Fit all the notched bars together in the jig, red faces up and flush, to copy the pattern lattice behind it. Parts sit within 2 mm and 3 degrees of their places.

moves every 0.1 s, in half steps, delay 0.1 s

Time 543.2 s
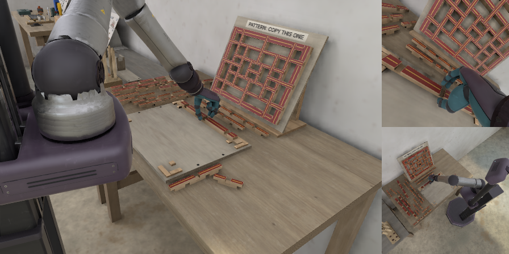C529 R519619499504600503582495557033t515522624i523570626m506570625r490540560l478540554e449499453

R410470552505436496500l500501504
R397484558506428494500r500500502l501499504e508474486
R394494559507424495500l501499504e514486492
R393496561509422496500m500501500r500500502
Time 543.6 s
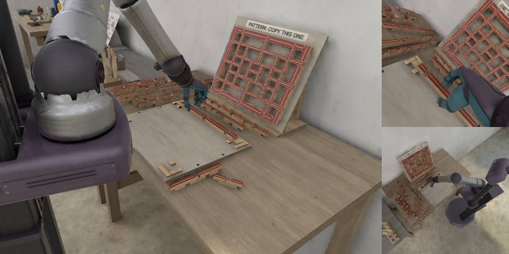C529 R503615509505600507554491584032t515523624i523570626m506570625r490540563l479539559e450493450

R393498561510422499500r500500502
R395498562510422499500r500500502
R395498562509424501500
R396498560509424501500e554514503
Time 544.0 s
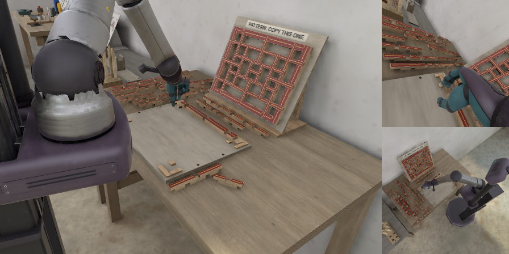C529 R485615520502599514512486598032t515523624i523570626m506570625r490540565l479539560e457492449

R400498558508426502500e549522507
R406498555508432502500
R423498546508448502500
R439498534505466503500
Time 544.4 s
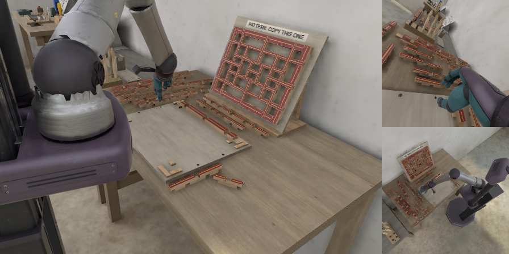C529 R469615530496598517473482595032t515523624i523570626m506571625r490540566l479539560e463496450

R463498520503482502500
hold
R493498500502498501500
hold
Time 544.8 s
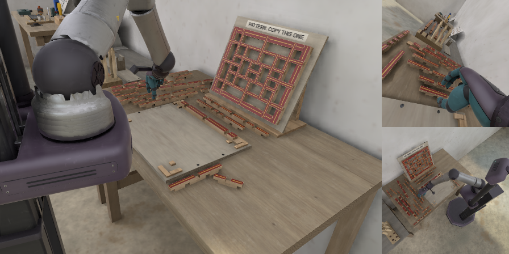C529 R465615533494598518466481592032t515523624i523570626m506571625r490540566l479539560e463498451

R499498497
hold
B502503503
B510511512
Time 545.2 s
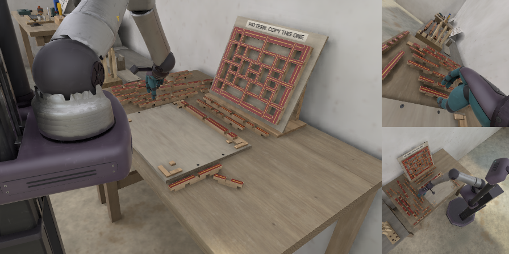C529 R464615533493598519466480592032t515523624i523570626m506570625r490540566l479539560e463498452

B520522524
B529532534
B535539542
B537543546
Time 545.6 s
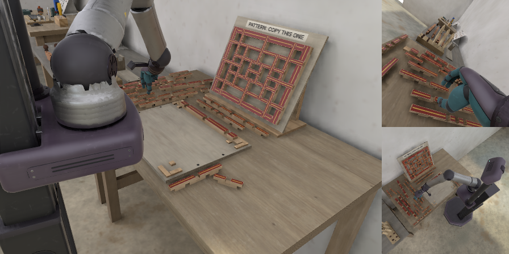C529 R455615551492598518457480588032t515523624i523570626m506570625r490540566l479539560e461498470

B537543546
B534540542
B528532535
B519522525
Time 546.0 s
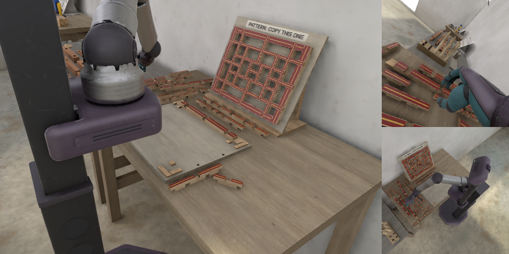C529 R439616574489598516446481582032t515523624i523570626m506571625r490540566l479539560e456498494

B509511512
hold
hold
hold
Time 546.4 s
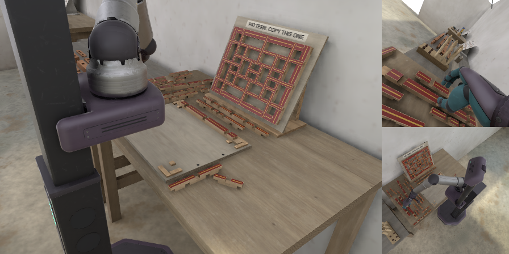C529 R435615576489598516445480581032t515523624i523570626m506571625r490540566l479539560e454497497

hold
hold
hold
hold
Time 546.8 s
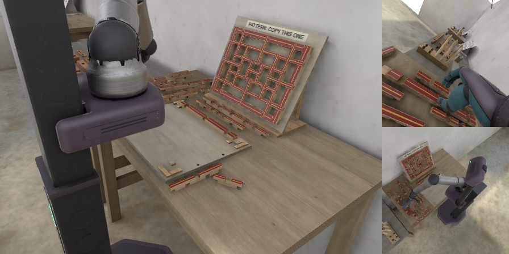C529 R436615577489598516445480581032t515523624i523570626m506571625r490540566l479539560e454498497

R499510497
R499522497
R499522497
hold
R499504497
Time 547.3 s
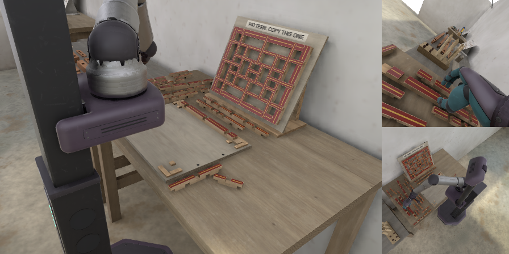C529 R436618577489598516445480581032t515523624i523570626m506571625r490540566l479539560e454500499

hold
hold
hold
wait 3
R502514497
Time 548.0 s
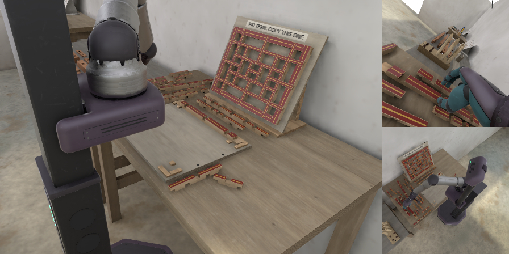C529 R436619577489598516445480581032t515523624i523570626m506571625r490540566l479539560e454501499

R505530496
R505540496
R502540497
R502530497
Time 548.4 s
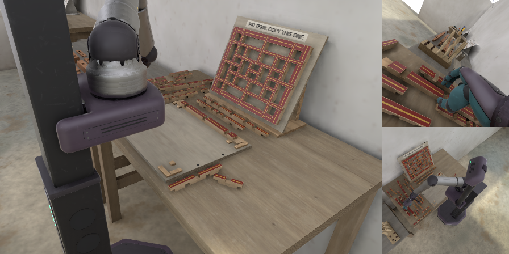C529 R436624577489598516445480581031t516524624i523570626m506571625r490540566l479539560e455505501

R500524496
hold
R499506497t499504500i500493499m500496500
Rm500497501
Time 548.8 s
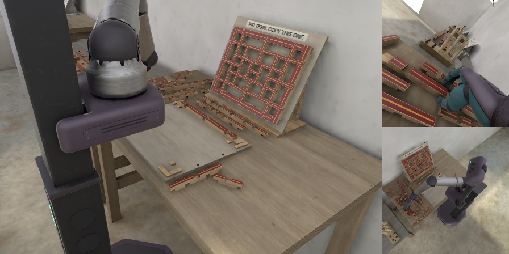C529 R436627576489598516445480581029t515524624i523569626m506569624r490540566l479539560e455507502

Rt500504500i500494500m500497501
Rt500504500i500496500m500496500
Rt500499500i500501500m500495500
Rm500495500
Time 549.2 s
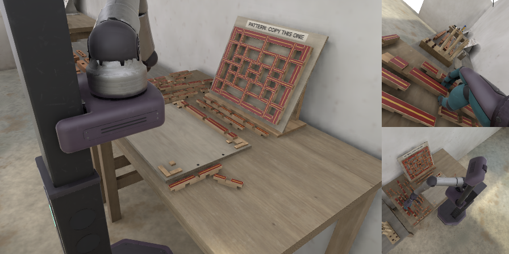C529 R436627576489598516445480581022t515527624i524564626m506564625r490540566l479539560e455507502

Rt500501500i500498500m500500499
Rt501512498i499492499m500496498r500500499l500500499
Rt502523493i499488496m499491496r500500497l500500497
Rt503528490i498486495m499487495
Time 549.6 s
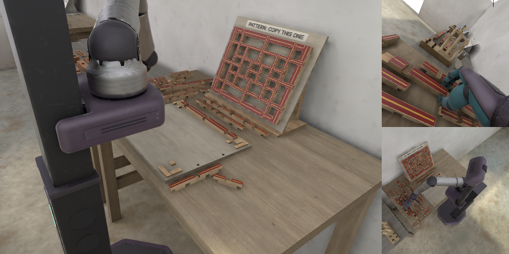C529 R436627576489598516445480581019t515528624i523563626m506563625r490540564l479539558e455507502

R499496497i498486495r500500497l501500497
R499472497t503527490i498485495r500500497l501501497
R501444491502498501500
R509418464502486501500r500500497l500500498
